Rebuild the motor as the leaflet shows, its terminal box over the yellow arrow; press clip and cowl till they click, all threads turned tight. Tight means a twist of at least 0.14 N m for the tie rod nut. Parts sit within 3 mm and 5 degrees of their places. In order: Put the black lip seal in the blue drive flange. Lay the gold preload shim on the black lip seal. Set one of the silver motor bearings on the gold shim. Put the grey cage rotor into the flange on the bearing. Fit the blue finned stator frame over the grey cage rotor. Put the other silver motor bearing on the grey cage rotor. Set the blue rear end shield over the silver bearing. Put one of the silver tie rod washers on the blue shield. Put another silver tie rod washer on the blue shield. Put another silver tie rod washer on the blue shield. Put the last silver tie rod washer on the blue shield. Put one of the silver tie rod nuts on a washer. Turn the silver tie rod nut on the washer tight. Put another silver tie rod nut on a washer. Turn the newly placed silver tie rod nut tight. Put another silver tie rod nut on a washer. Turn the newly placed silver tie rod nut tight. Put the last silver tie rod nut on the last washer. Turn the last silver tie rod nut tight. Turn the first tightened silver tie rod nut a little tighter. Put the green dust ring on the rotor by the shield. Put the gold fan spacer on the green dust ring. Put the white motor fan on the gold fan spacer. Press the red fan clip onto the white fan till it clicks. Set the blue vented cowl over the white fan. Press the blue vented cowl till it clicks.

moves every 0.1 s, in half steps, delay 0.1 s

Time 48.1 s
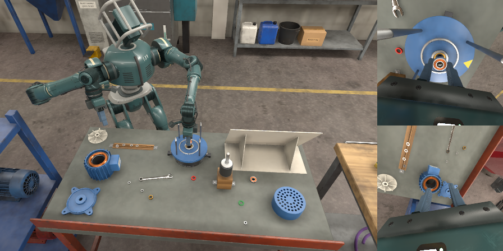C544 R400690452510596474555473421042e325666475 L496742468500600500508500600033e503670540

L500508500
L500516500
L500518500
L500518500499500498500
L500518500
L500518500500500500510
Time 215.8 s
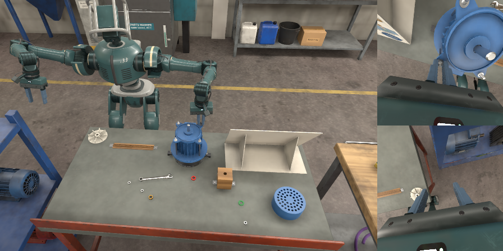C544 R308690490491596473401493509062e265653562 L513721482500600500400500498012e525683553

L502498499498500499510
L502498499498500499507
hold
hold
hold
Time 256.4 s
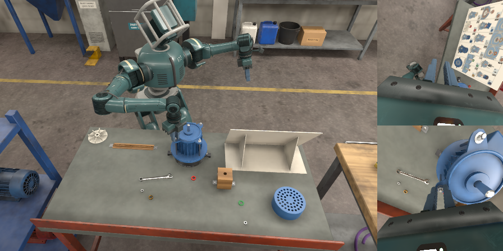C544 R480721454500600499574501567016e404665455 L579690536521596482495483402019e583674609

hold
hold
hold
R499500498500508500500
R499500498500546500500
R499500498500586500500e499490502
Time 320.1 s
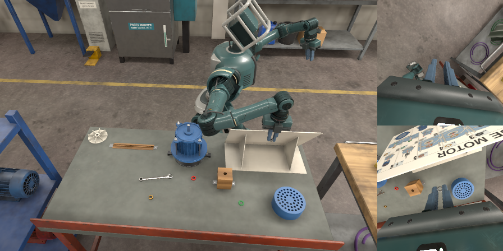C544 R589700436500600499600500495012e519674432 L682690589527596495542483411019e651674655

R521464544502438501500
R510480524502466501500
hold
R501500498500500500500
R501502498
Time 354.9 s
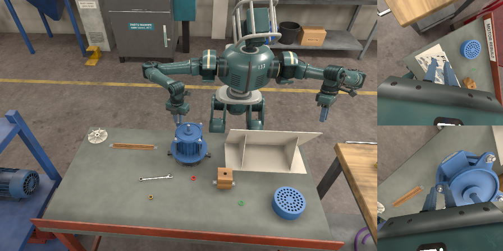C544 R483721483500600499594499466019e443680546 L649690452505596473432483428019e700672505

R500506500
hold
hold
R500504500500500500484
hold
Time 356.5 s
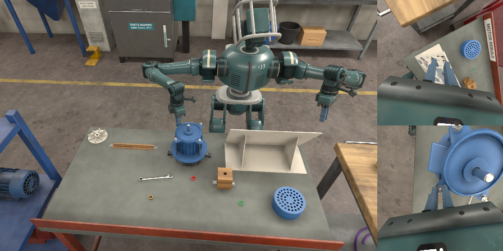C544 R483721483500600499528499404012e443680547 L649690452505596473432483428019e700672505

R502502499500604500500
R502502499500602500500
R502502501501602498500
R502502501501604498500
R502502501500602500500
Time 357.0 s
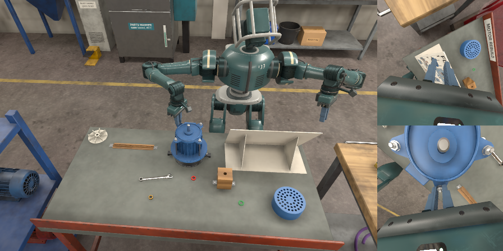C544 R483722483500600499436500423012e443680546 L649690452505596473432483428019e700672505

R502502499500602500500
R502502499500602500500e500494500 Le499500502
R502502499501604498500
R502502501501604498500
R502502501500604500500
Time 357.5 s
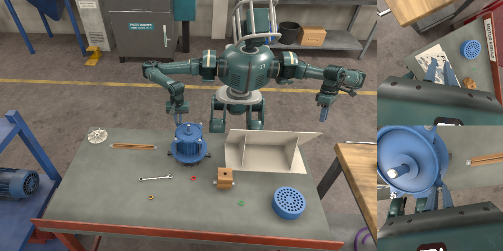C544 R483722483500600500401500510012e443679546 L649690452505596473432483429019e700672505

R502502501500602500500
R502502499500602500500
R502502499501602498500
R502502501501604498500
R502502501500602500500
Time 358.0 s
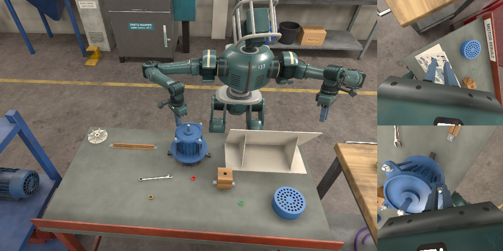C544 R483722483500600499454501589012e443680546 L649690452505596473432483428019e700672505

R502502501500602500500
R502502499501604498500
R502500499501598498500
R502500501500562500500
hold
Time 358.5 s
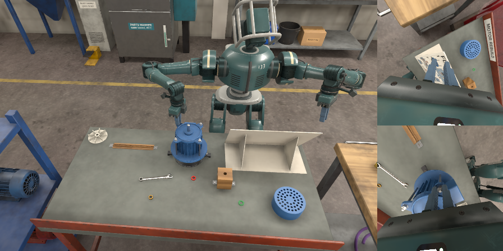C544 R483722483500600500545500589012e443680546 L649690452505596473432483428019e700672505

hold
hold
R502500501501502498510
R502500501501502498507
hold
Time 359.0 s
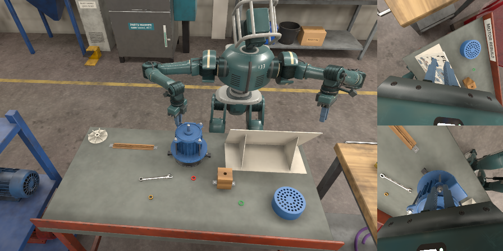C544 R483722483501600500553500585020e443680546 L649690452505596473432483428019e700672505

hold
R498488499
R500464500
R507454498500480500500
R515460498500442500500
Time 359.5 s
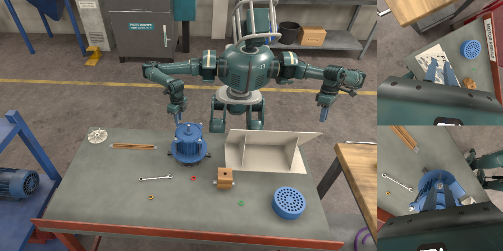C544 R483717483501600499552500585019e443680546 L649690452505596473432483428019e700672505

R521474498500416500500
R524484497500406500500
R524492497499402502500
R526496497498400499500
R525498499500402500500
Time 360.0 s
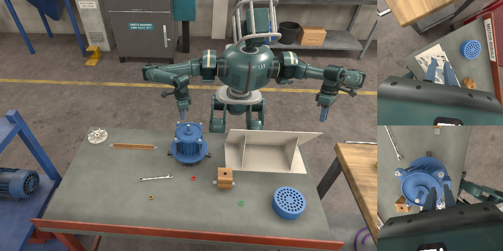C544 R489711482500600499472501596019e444680539 L649690452505596473432483428019e700672505

R525498499500402500500
R526498497500402500500e502498480
R526500497500402500500e504496480
R526500497498402499500
R526500497500400500500
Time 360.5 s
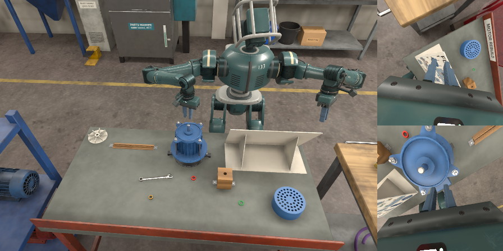C544 R496711482500600500406500534019e445680534 L649690452505596473432483428019e700672505

R524500497500402500500
R526500497500402500500
R525502499500402500500
R525502499500402500500
R526502497500400500500
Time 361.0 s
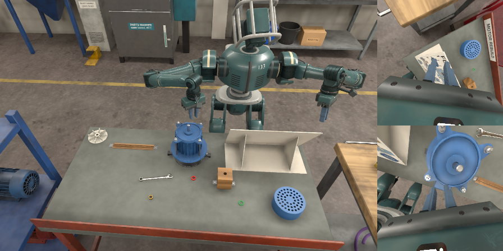C544 R503711482500600500417500444019e448682527 L649690452505596473432483428019e700672505

R526502497500400500500e506494481
R526506497501400498500e504488487
R524506497499402498500e509494484
R521512498498410499500e509502484
R519522499500428500500
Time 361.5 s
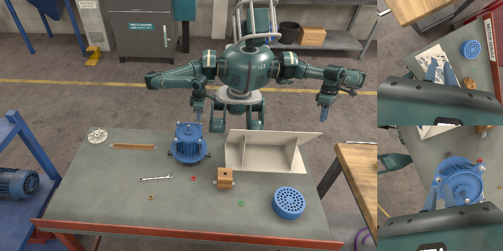C544 R510712481501600499496499400019e450681521 L649690452505596473432483428019e700672505

R513522500500454500500
R504512499500480500500
R500502500
hold
hold
R500506500e501512498 Le495510494
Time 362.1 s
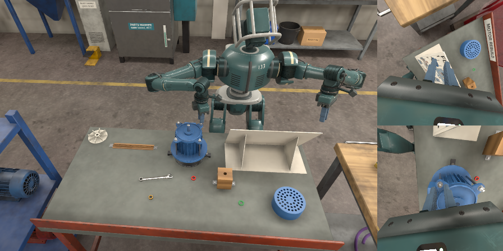C544 R513716481501600500525500403019e451683520 L649690452505596473432483428019e700672505

R500514500500500500497
R500518500
R500518500
R499520502
R500518500
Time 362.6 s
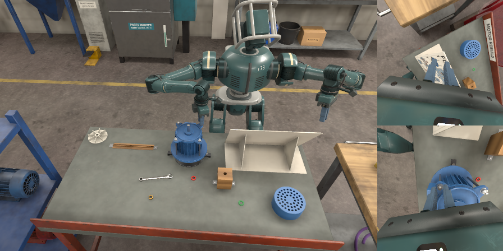C544 R513720481501600500525500403016e451685520 L649690452505596473432483429019e700673504

R500512500
hold
hold
R500498500500500500484
hold
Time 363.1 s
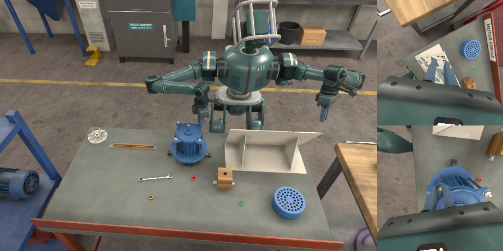C544 R513722481501600500525500403016e450686521 L649690452505596473432483428019e700673504

hold
R500500500
R500500500500506500500
R500500500500534500500
R500500500500566500500
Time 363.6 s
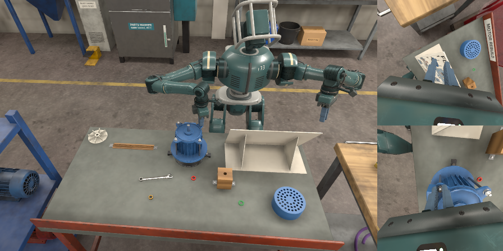C544 R513722481501600500520500402012e450686520 L649690452505596473432483428019e700673504

R500500500500580500500
R500500500500576500500
R500500500500548500500
R500500500500520500500
hold
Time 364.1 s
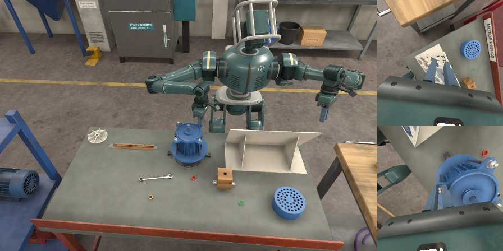C544 R513722481501600499465500407012e450686521 L649690452505596473432483428019e700673504

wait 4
R500502500
hold
hold
R500502500500502500510
R500502500500502500507
hold
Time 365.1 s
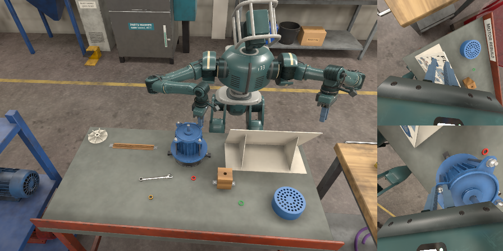C544 R513722481501600500463500407018e450686521 L649690452505596473432483428019e700673504

R499502498500500500500
R499490498
R499468498
R499446498
R500436500e503462490 Le500500500
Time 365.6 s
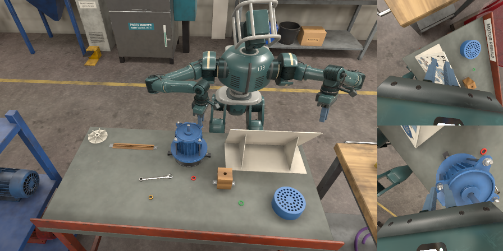C544 R512717481501600500463500407019e451685520 L649690452505596473432483428019e700673504

R500426500500500500523e504444495
R500416500e504430499
R502420501e506436500
R500438500e506452502
R500462500e504472501
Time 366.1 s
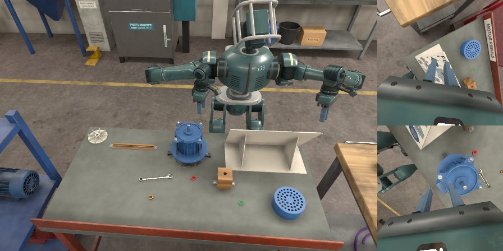C544 R513696481501600499463500407042e452670518 L649690452505596473432483428019e700673504

R500484500e502488501
hold
hold
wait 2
B500500503
B499499511
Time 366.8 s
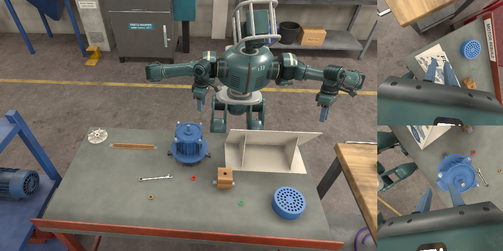C544 R513693481500600500463500407042e453667519 L649690452505596473432483428019e700673504

B498497523
B498496536
B497495547
B497494556
B496493563
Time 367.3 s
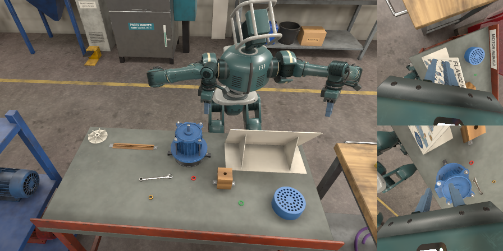C544 R521693475500600500475500403042e457667507 L661690463508596474442483420019e704673519

B496492569
B496491573
B496491575
B496492575
B496492572
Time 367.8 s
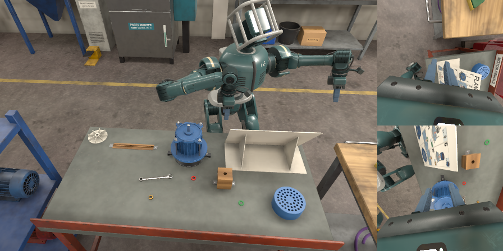C544 R543693465501600500502500400042e471667478 L680690491515596477466483408019e706673556

B496492568
B496493562
B497494554
B498495545
B498497534
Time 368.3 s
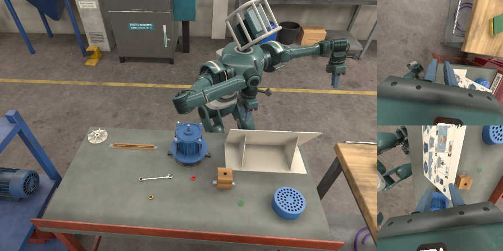C544 R563693461500600500526500404042e492667457 L690690520520596481489483402019e700673590

B498498521
B499499509
hold
hold
hold
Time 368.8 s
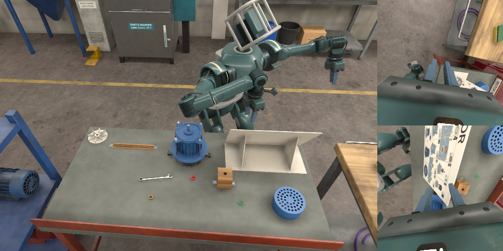C544 R568693461501600500531500405042e498667451 L692690526521596482494483402019e697673600

hold
R497484482e496484505
R493472460e490470512
R488492434e485488510
R486524413e482512505
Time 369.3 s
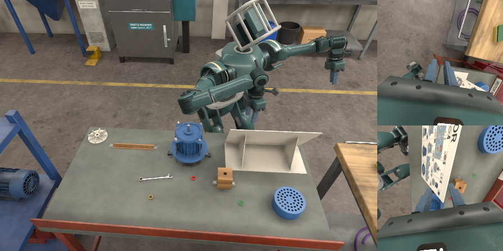C544 R567690455501600500531500405042e497663453 L692690526521596482494483402019e697673599

R483542401
R483546403
R484548404
R483548401
R483548401
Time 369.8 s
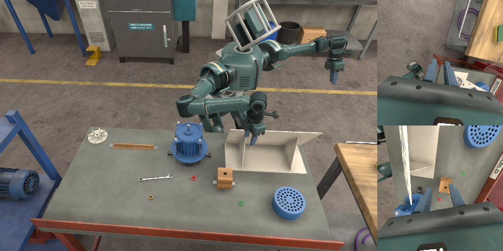C544 R563701428501600501531501405042e495668453 L692690526521596482494483402019e697673599

R484548404498500501500
R484552404
R486556406
R487566417
R489578430
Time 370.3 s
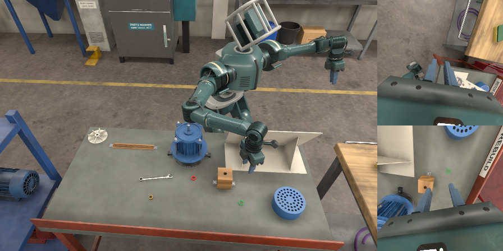C544 R559715402500600500531500405042e500673450 L692690526521596482494483402019e697673599

R494586450
R497592468
R499596483
R500598494
R501598498
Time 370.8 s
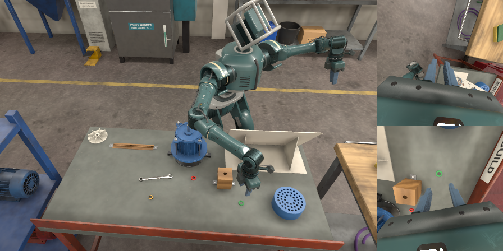C544 R558740392500600500531500405042e506681447 L692690526521596482494483402019e697673599

R502594501
R502580501
R500562500
R500532500
R500510500
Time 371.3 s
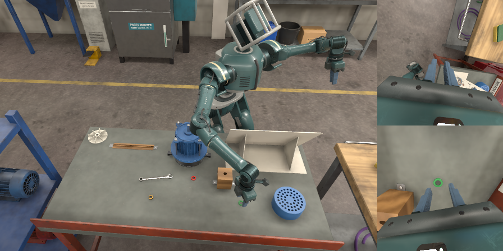C544 R558762392500600500531500405042e508690447 L692690526521596482494483402019e697673599

hold
hold
R502512507 Le500508494
R505524512
R504530509
R501528502
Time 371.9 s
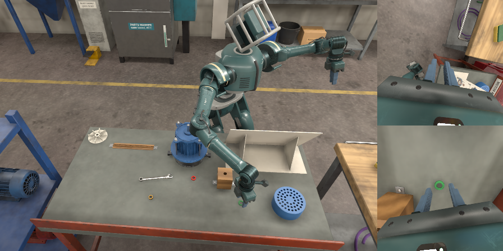C544 R559765393500600500531500405042e508693447 L692690526521596482494483402019e697675599

R500520500
hold
hold
R500500500500500500472
hold
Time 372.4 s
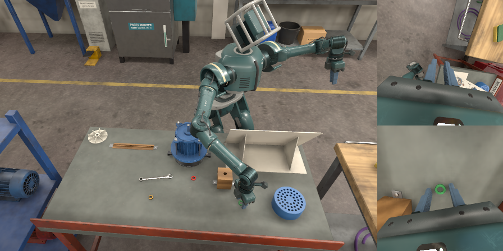C544 R559769394500600500531500405042e509694447 L692690526521596482494483402019e697674599

hold
hold
hold
hold
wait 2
R500468500
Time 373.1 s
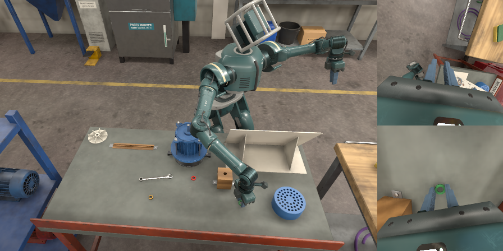C544 R559769394500600500531500405024e509694447 L692690526521596482494483402019e697674599

R500434500
R500410500
R500398500
R500394500
R500394500
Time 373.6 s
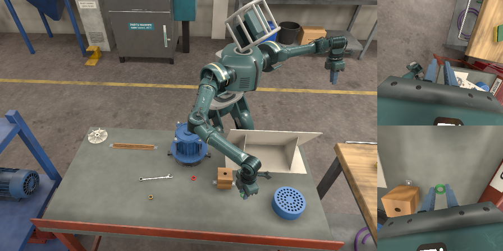C544 R559747394501600500531499405024e506688447 L692690526521596482494483402019e697674599

R500394500
R500392500
R501394502
R502394507e510454501
R509400519
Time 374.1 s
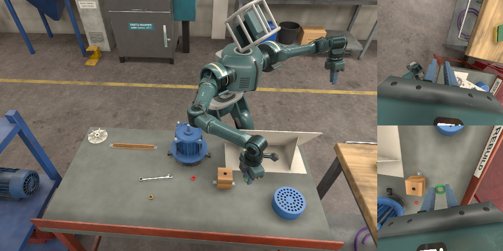C544 R559718394500600500531500405024e506677447 L692690526521596482494483402019e697674599

R516406538
R526428562
R533450580e485474510
R538472592e483480509
R540488599e485486508
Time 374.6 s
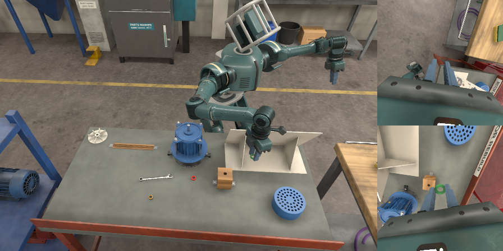C544 R565697410500600499531499405024e505668449 L692690526521596482494483402019e697674599

R542496600
R542496600
R543494602
R543496602
R542496600
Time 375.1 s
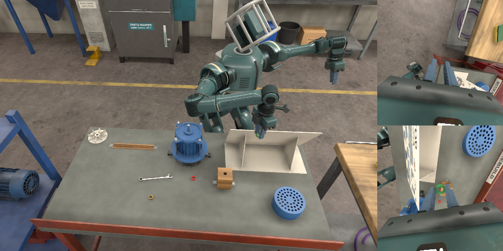C544 R575695438500600499531499405024e504665450 L692690526521596482494483402019e697674599

R542496600
R542496600e537478496
R543494602e544470498
R542494600
R542496598
